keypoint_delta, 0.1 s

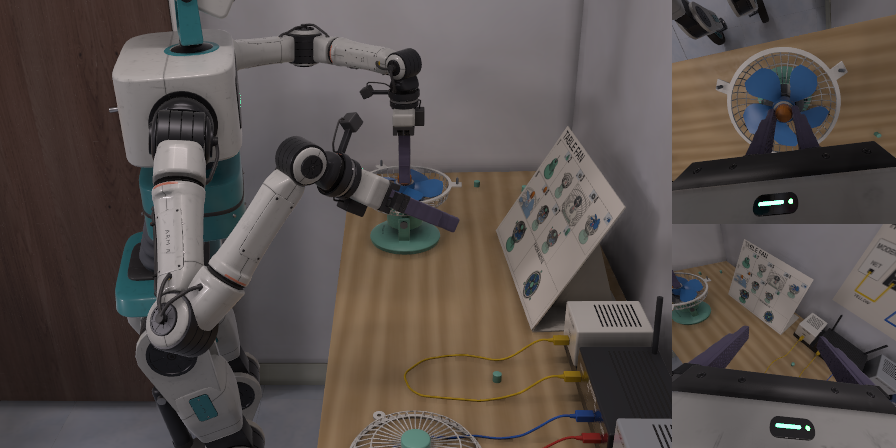R 116 592 1195, 73 55 40, 53 -9 -84, 128. L 123 749 1707, 0 100 -1, 10 1 99, 31. Base. Camera 917, -2 45 89, 100 5 0

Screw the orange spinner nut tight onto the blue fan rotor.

R500500500 L499500500502499488500500515 B500500500
